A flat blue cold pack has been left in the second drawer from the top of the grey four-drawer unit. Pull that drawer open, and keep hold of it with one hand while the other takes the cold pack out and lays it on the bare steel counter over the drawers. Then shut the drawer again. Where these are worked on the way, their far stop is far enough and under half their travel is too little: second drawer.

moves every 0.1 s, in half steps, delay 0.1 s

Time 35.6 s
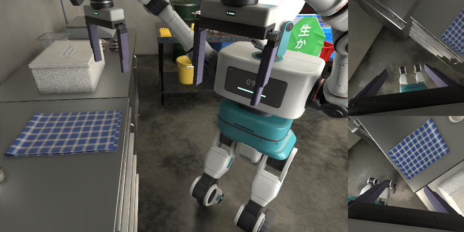C535 R450572425500600500422500563128e483531487 L529558358500600500422500563128e594526368

hold
L497506499501500502500
L493514500502498506496
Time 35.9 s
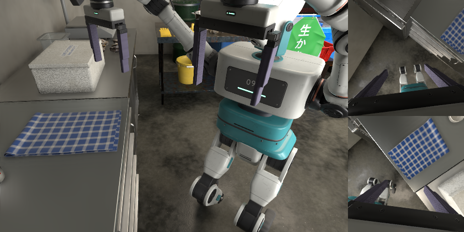C535 R450572425500600500422500563128e483531487 L528559358499600500422499563128e595526368

L487532501504496514500
L477550505505494523492
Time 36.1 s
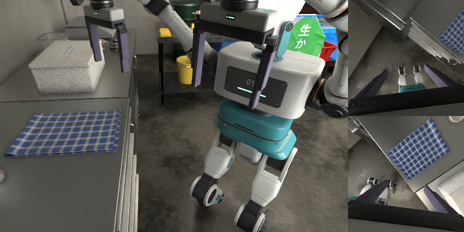C535 R450572425500600500422500563128e483531487 L527562358495600501421495562128e599526365

L471566507508492528500
L467572507509490532495e564520437
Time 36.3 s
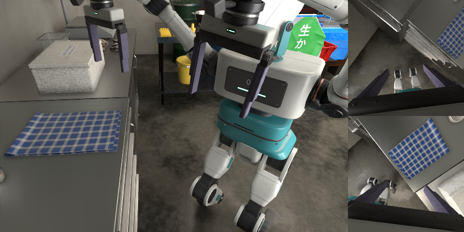C535 R450572425500600500422500563128e483531487 L524569359484599504421485559120e606526359

L464576507510490534500e561526439
L466576506510490534496
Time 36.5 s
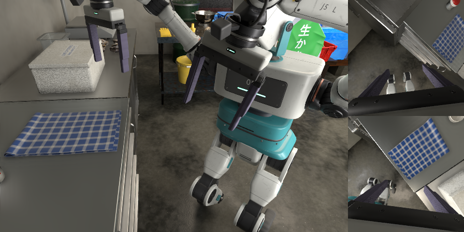C535 R450572425500600500422500563128e483531487 L520578359472596507421473555115e612529352

L466576506510490534500
L464576507510490534496
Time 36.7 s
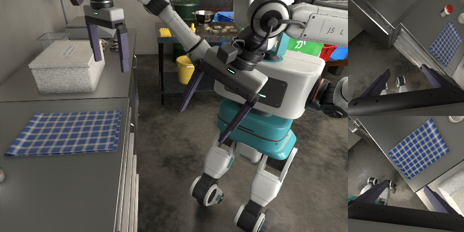C535 R450572425500600500422500563128e483531487 L516586360459591509423461550111e618532347

L463576505509490532500e534526468
L466574506507490533496e527522475
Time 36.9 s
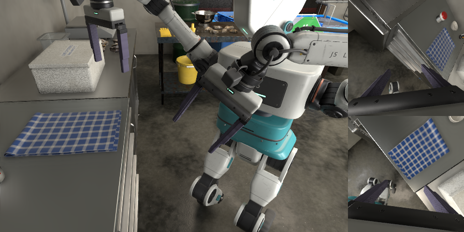C535 R450572425500600500422500563128e483531487 L512595361448585510427450546107e621535343

L466572506508490535500e520522480
L464572504510490534500e505514490
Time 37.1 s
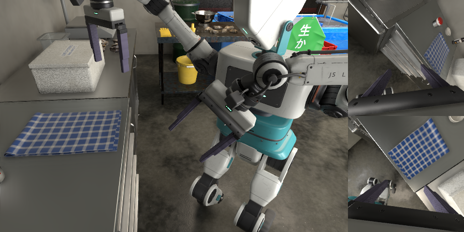C535 R450572425500600500422500563128e483531487 L508603361437577511432439541103e624538341

L476552503509494525500e498514489
L491522504e501526480
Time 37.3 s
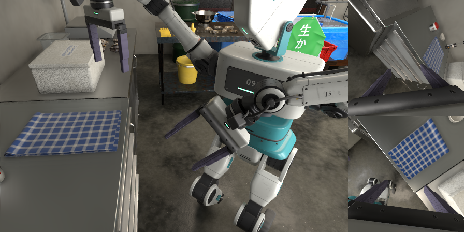C535 R450572425500600500422500563128e483531487 L505609362429570512438431537103e623539340

L498502501e505540471
Le504548469
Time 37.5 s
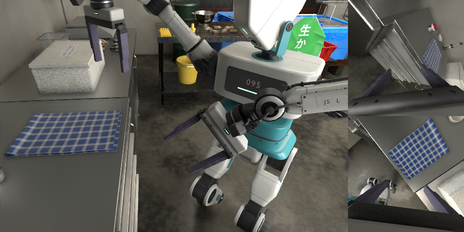C535 R450572425500600500422500563128e483531487 L505610362429569512439430537103e624544336

Le504550469
Le502552470
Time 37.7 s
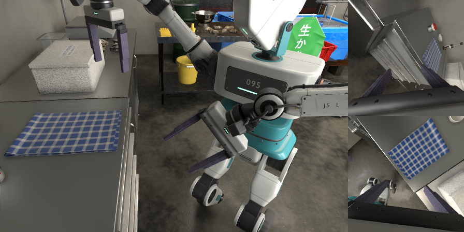C535 R450572425500600500422500563128e483531487 L505609362429569512438430537103e624549333

L499500498498500501496e499554472
L492520498501496509500e500562474
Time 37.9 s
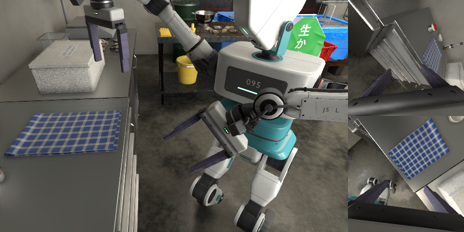C535 R450572425500600500422500563128e483531487 L505609362429569511439430537103e624555330

L478548500505492523500e501566476
L472566504509492530500e500584474
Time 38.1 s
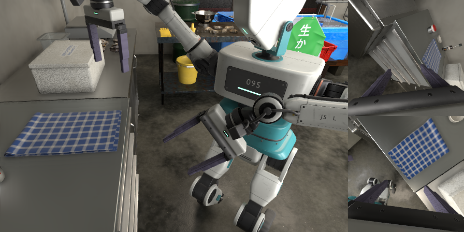C535 R450572425500600500422500563128e483531487 L503614362423563510443425534099e624562327

L471566507511492531496e497620473
L470564505509492532492
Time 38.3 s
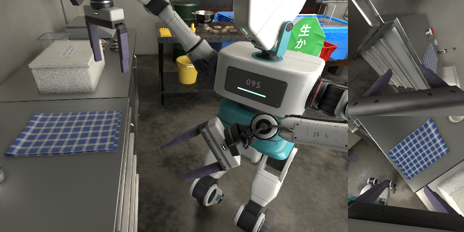C535 R450572425500600500422500563128e483531487 L500622363416554511451418529095e624575324

L471564502507490533500
L472566501507490533496e506658513
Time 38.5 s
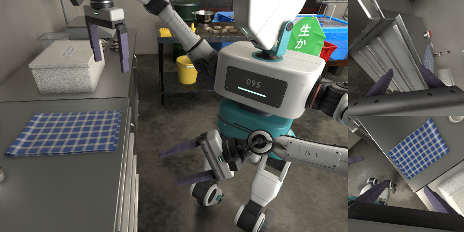C535 R450572425500600500422500563128e483531487 L496629363410543509460411524091e624592323

L472564501507490533500e508650528
L472562501506490532496
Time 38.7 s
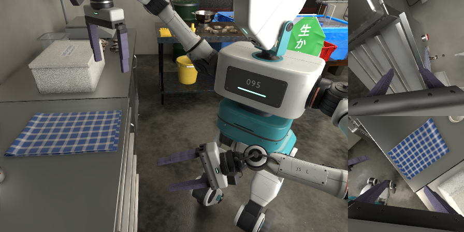C535 R450572425500600500422500563128e483531487 L493636364405531507471406520087e625608326

L474562500508490531500
L475562502508490531496e515652590
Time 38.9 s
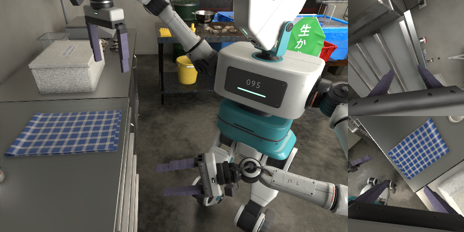C535 R450572425500600500422500563128e483531487 L490643364402520505481403516083e626625333

L478560502507492529500e513644613
L477556505507492529500e509640644
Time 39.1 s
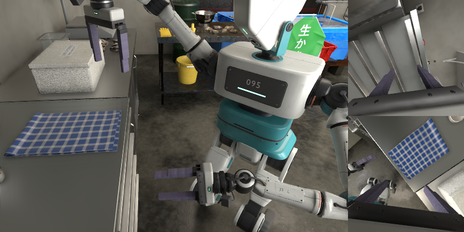C535 R450572425500600500422500563128e483531487 L488649364400509503492401512079e628641345

L478556502507490529496
L481562500506490527500
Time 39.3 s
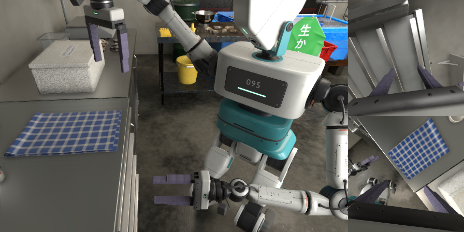C535 R450572425500600500422500563128e483531487 L485655365400498500502400509075e628655364

L484568498506490525500e449564694
L491548501506492517500e459522610
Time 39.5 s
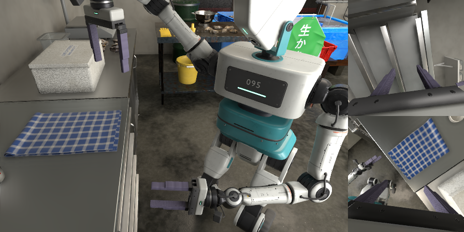C535 R450572425500600500422500563128e483531487 L483663364401489497511401507075e623663386

L497514499e486502526
Le504498483
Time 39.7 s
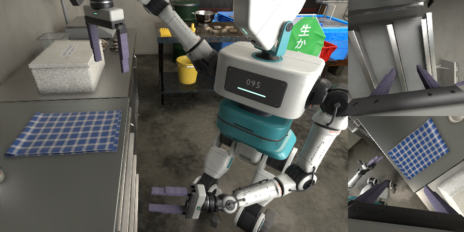C535 R450572425500600500422500563128e483531487 L483665365401485495515401506075e621663390

Le507498474
Le505496475
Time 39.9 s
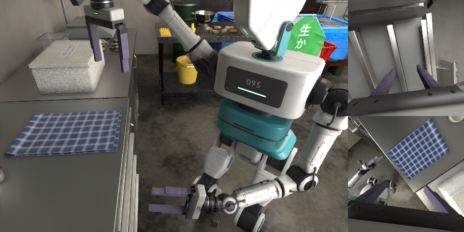C535 R450572425500600500422500563128e483531487 L483665364401485494514401506075e621663387

Le505494475
L498502501500500500497e503496479
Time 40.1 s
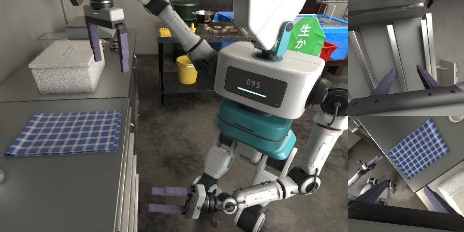C535 R450572425500600500422500563128e483531487 L483664364401485494514401506075e622662384

L492520498501498509500e479500511
L486540500506494520500e446500542
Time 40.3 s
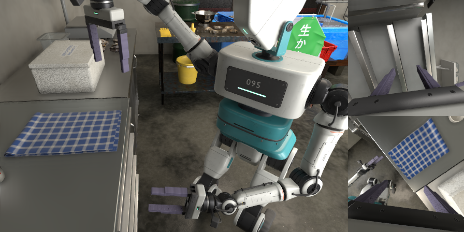C535 R450572425500600500422500563128e483531487 L482666364402483494517402506071e620662385

L489536502506494517500e454498532
L497514502e483498504
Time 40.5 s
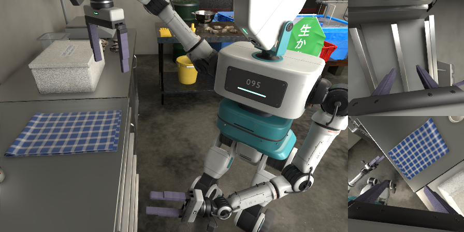C535 R450572425500600500422500563128e483531487 L481671365403476491524403504072e615662389

Le501498487
L497506499501500502500
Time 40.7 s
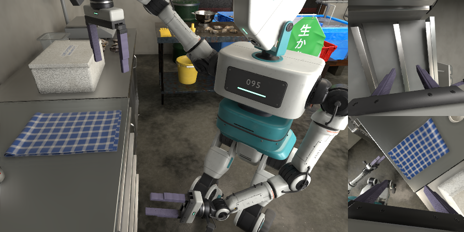C535 R450572425500600500422500563128e483531487 L481671365404475490525403503072e614662388

L494514499500498504500
L496512500502498506500
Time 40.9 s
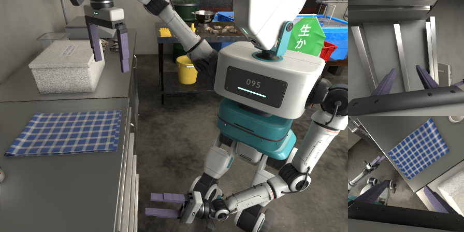C535 R450572425500600500422500563128e483531487 L480672364404474490526404503072e612661388

L498506501
L500502500
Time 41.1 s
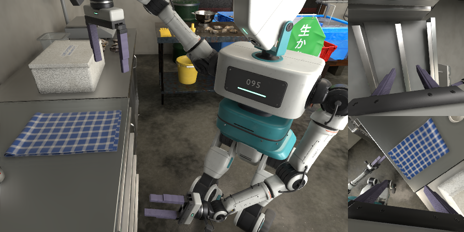C535 R450572425500600500422500563128e483531487 L480673365405472489528404503072e611661388

hold
L500500500500500500495
L493498500
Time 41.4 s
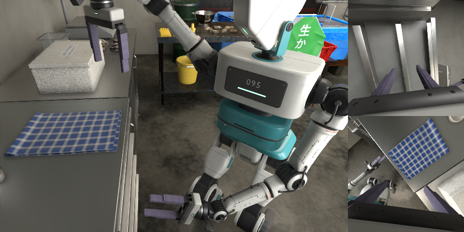C535 R450572425500600500422500563128e483531487 L480673365405472489528404503072e611661388

L482494497500500500485
L463488495
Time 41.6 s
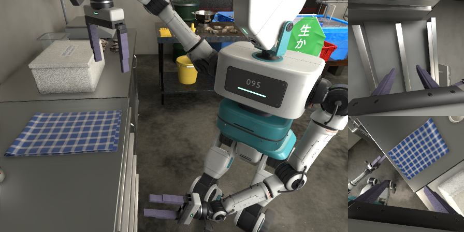C535 R450572425500600500422500563128e483531487 L478672364405472489528404503062e609660388

L445484492499500498492
L441482493
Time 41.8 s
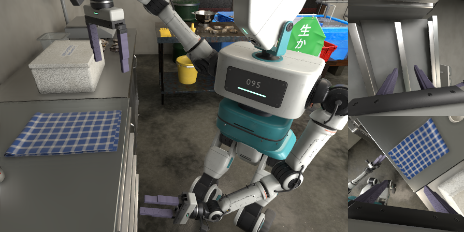C535 R450572425500600500422500563128e483531487 L472671364405472489528404503054e603658387

L449486495
L462490496
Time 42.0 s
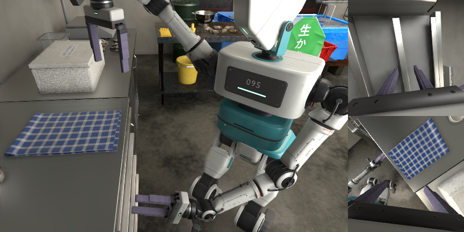C535 R450572425500600500422500563128e483531487 L467669363405472490528404503054e597655387

L471492495
L481496496
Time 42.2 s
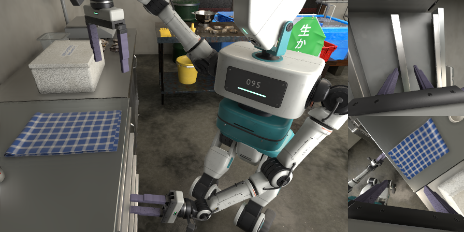C535 R450572425500600500422500563128e483531487 L463668363405472490528404503054e593653386

hold
hold
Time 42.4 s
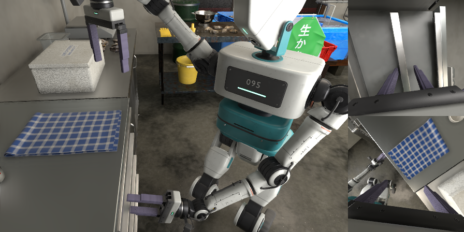C535 R450572425500600500422500563128e483531487 L462668363404472490528404503054e592652386

L502502499500500500460
L500500500500500500460
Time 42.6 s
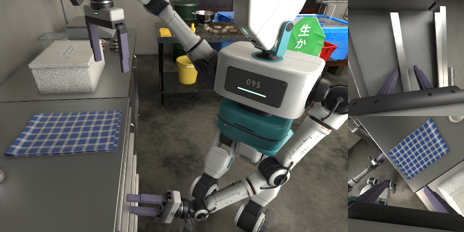C535 R450572425500600500422500563128e483531487 L462668363404472490527404503054e592652386

L500500500500500500460
hold
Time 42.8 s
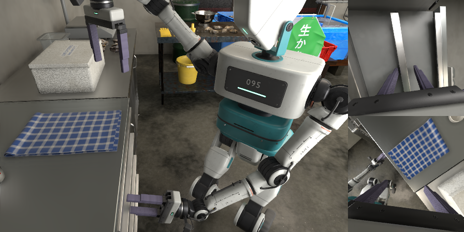C535 R450572425500600500422500563128e483531487 L462668363404472490527404503054e592652386

hold
L500500500500500500463
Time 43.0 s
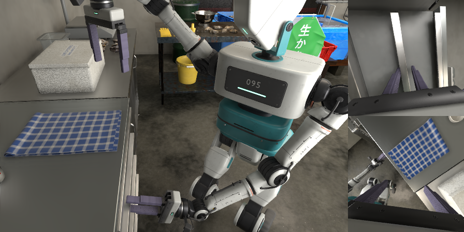C535 R450572425500600500422500563128e483531487 L462669363404473489527404503028e592652386

hold
hold
hold
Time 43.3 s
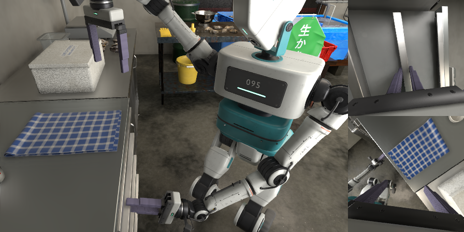C535 R450572425500600500422500563128e483531487 L462669363404473489527404503024e591652386

hold
R506508510 L508488502
R512518523 L519488504
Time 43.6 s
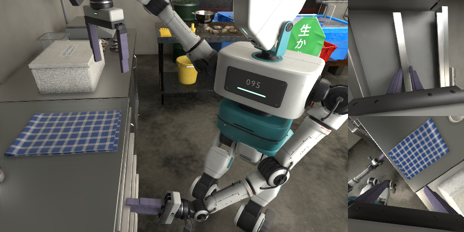C535 R450573426500600500422500563128e483532488 L462669363404473489527404503024e592653386

R522532545 L539490506
R531546563 L560490509499500503500
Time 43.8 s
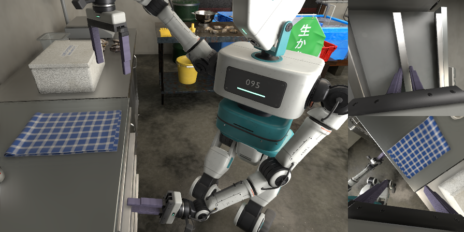C535 R452576430500600500422500563128e483534494 L465669363404474489526404503024e596655386

R536556574 L583490511
R538562578e506550594 L596492512
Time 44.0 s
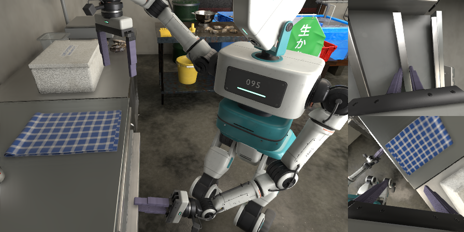C535 R456583438500600500422500563128e482539505 L473669364404475489525403503024e607659387

R540564581e513552591 L604494514
R542564580e504574583 L607494515
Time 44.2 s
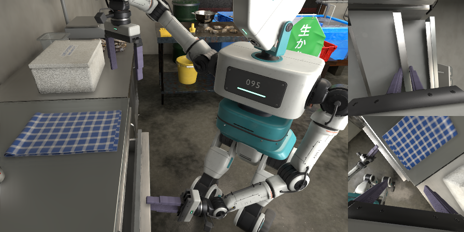C535 R461590447500600499422500563128e484545515 L485669365404475489525403503024e619663389

R537560569 L597494514
R532556560502502499500 L583496511
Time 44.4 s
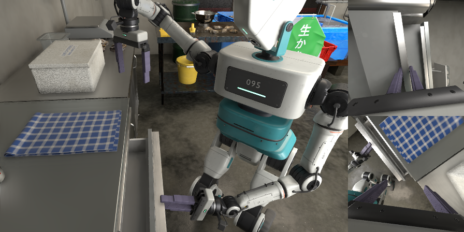C535 R465597454500600499422500563128e483556523 L496669366404475489525403503024e631664390

R531550549501504502500e477610531 L573496510
R528546529501506502500e484584515 L560496509
